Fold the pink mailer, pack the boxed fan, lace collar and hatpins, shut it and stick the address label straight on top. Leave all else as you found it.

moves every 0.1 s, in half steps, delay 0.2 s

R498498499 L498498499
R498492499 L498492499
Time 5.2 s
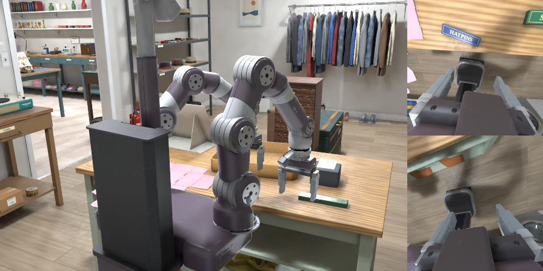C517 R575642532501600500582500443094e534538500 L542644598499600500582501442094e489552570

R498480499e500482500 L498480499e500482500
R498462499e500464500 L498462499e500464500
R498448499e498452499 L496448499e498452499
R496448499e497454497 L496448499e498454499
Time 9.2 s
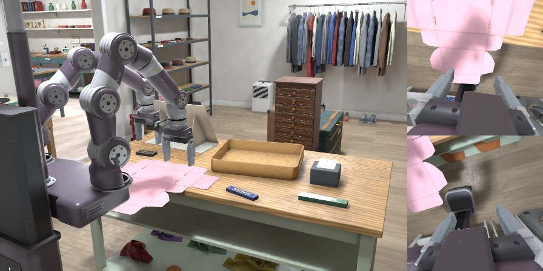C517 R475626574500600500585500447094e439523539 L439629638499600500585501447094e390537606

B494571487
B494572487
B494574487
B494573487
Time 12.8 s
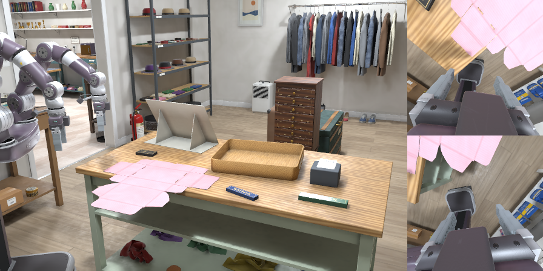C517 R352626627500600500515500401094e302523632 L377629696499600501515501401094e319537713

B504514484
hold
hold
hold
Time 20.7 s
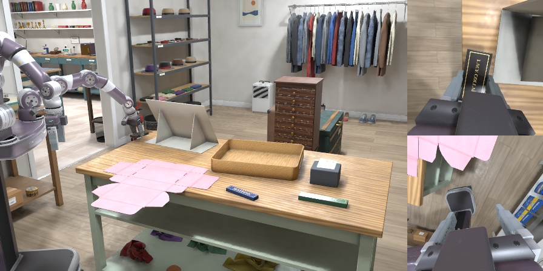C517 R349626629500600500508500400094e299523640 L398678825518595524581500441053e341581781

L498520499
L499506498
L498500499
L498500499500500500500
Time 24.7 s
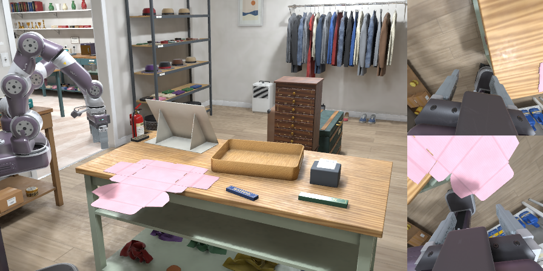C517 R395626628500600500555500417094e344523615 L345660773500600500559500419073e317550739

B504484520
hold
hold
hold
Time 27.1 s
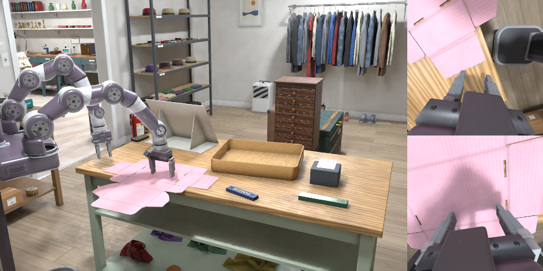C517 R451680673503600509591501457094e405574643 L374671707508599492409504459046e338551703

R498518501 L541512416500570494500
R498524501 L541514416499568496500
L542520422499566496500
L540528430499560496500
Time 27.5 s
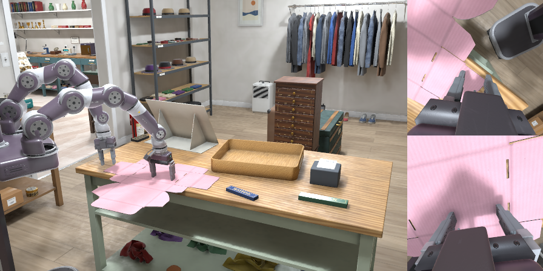C517 R451683673505599509590499457094e406578644 L382674690507599489401508507046e344556693

L527540455499538496500
L512546480499518498500
L503538497
L502524501
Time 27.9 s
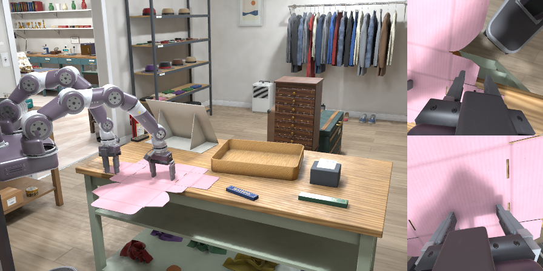C517 R451683673505600508590499457094e406579644 L388681678505599487409510541046e349563685

L502514501
L502512501
L502508501
hold
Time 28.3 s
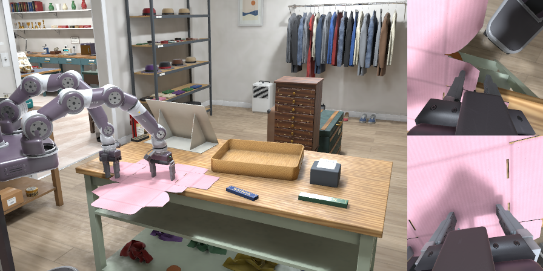C517 R451683673505600508590499457094e406579644 L388686678505599486410510542045e351568685

hold
R498520501 L510504494
R498516501 L518502488
L523502485
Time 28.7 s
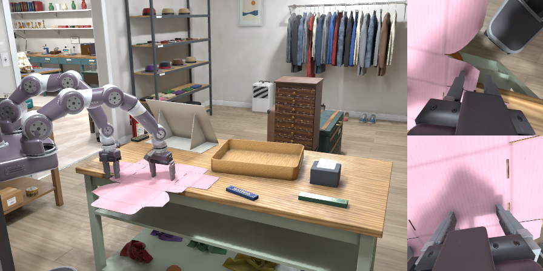C517 R451683673505600509590499457094e406579644 L388686678505599486410511541045e351569685

L523504485
L515504492
hold
hold
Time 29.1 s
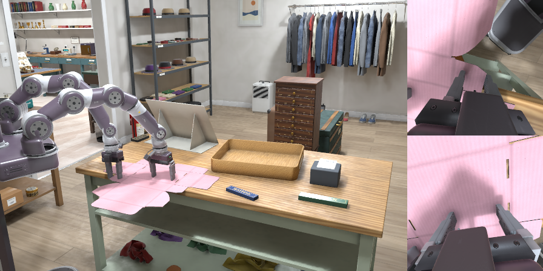C517 R452683673505600509591499458094e406579644 L392686676504599487409510541046e352570683

L507500498
L507496498
L507490498
L507484498499500498500
L509476496496498491500
L511472497492498483500
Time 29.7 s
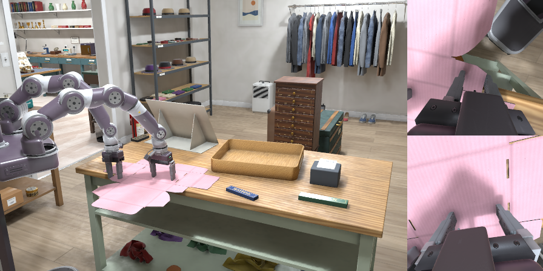C517 R452683673505600509591499458094e406579644 L392685675504599487410509542046e352570683

L511468497488496476500
L513464497487496472500
L515464498487496470500
L517464498489496470500
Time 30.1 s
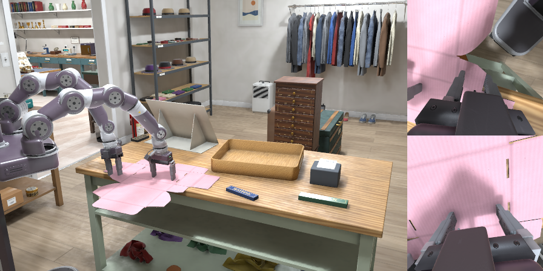C517 R452683673505600509591499458094e406579644 L393680675513597482410519540046e349565684

L519466497490498475500
L520470495489498478500
L521474491492498485500
Re504510501 L525476490e483508495
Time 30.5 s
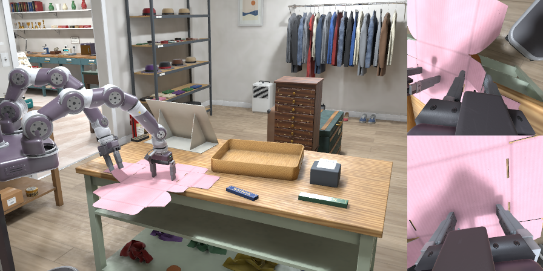C517 R452683673505599509591499458094e406579644 L395674674532591475415539536046e337564686

L531484486499500498500e506504493
L536494483
L535508485502500501500
L528524487504500507500
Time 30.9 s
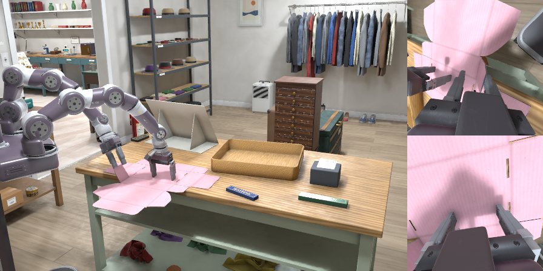C517 R452683673505599509591499458094e406578644 L401669672538588471418546533046e332567685

L519536491508502517500
L510544494512504526500
L496544499514504533500
L486542505516504533500
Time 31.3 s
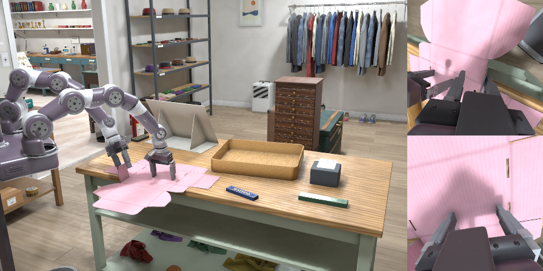C517 R452683673505599509591499458094e406578644 L407673669532591474415540535046e341570683

L483532510518504534500
L488520515517504536500
L494510515515502529500
L497504510
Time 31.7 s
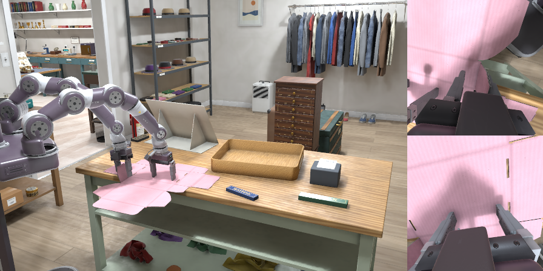C517 R452683673505599509591499458094e406578644 L405682669508598484410514541046e351576680

hold
L499498502500500500500
L500498500500500500460
L500498500500500500460
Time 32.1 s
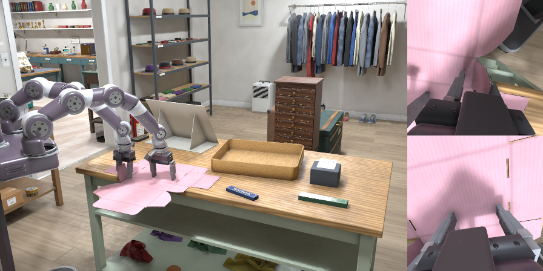C517 R452683673505599509591499458094e406578644 L404683672495599491410500543046e354581679

L498500499500500500475
hold
hold
R494516498
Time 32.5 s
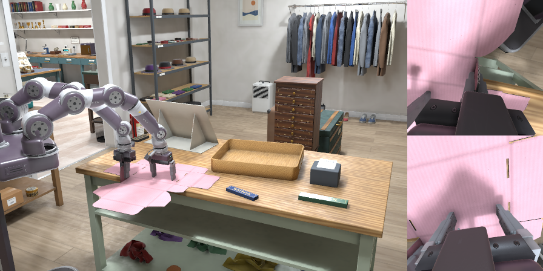C517 R452683673505600509591499458094e406578644 L405683671496599491409500542007e354581679

hold
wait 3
R493478496
R489440487
R482418466
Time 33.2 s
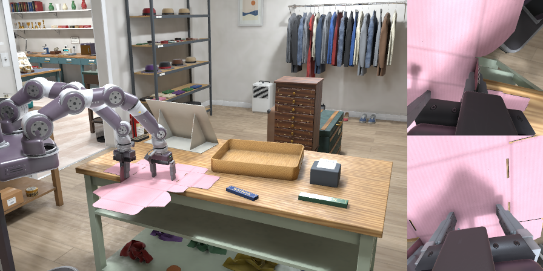C517 R452683673505599509591500458094e406578644 L405683671496599491409500542006e354581679

R468426442 L491498502
R460436425 L472490511498500501500
R459442423 L450480524495500503500
R457442420 L437480533495500503500
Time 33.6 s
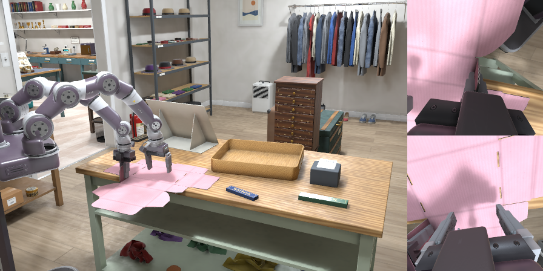C517 R447669664505599510591500458094e402564639 L404683672495599491410500543006e354580679

R457444420 L435486534
R459446421 L435494534498498501500
R460446419499500502500 L433498532498492501500
R459446421 L433498525499482502500
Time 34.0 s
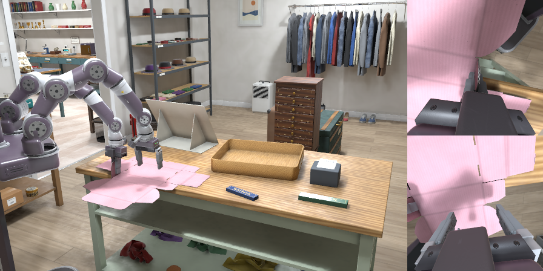C517 R439658648505599510591500458094e395550628 L392680678495599488410500543006e349571683

R460448425 L435498520499472502500
R474466451 L445498512499464502500
L457500505499458502500
R497496497 L471500500499456502500
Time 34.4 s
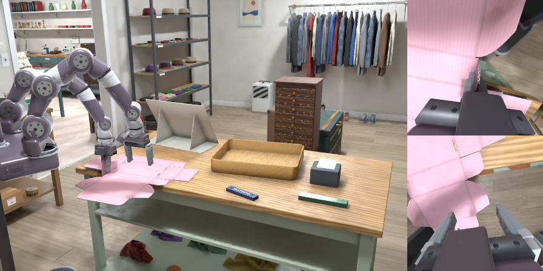C517 R431648632505599510591500458094e386539618 L378680683497599487404501529006e343565687

L482500497499456502500
L491498494498456501500
R496498499 L498498493498456499500
L503498495498456499500
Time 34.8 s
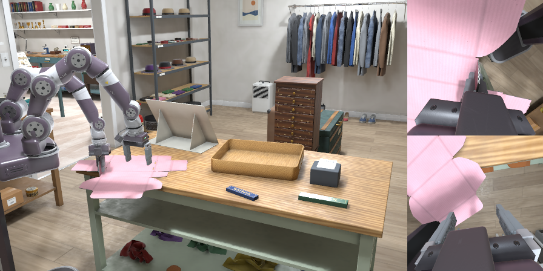C517 R431647631504599510591500458094e385537616 L373680683500599487400500496006e340562688

L511498497498456499500
L515498500498456499500
R498498501 L520498503498456499500
L523498508498456499500
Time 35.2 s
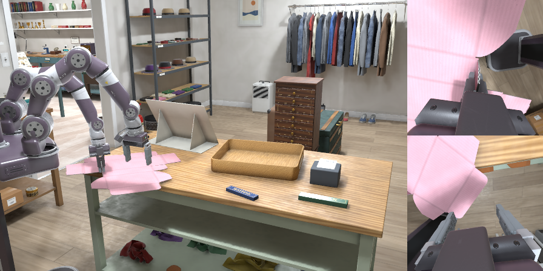C517 R431647631504599510591500458094e385537616 L375680682505599487407500463006e340561687

L528498512498456499500
L533498515500454500500
L536498520500454500500
L539498525501456498500
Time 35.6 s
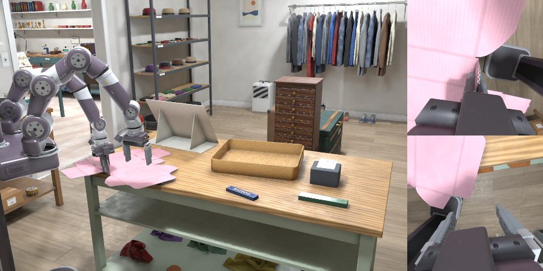C517 R431647631504599510591500458094e385537616 L381680684508599489424499435006e342561688

L542498528499456498500
L543498532499456498500
L544498535498454499500
L548498538500454500500
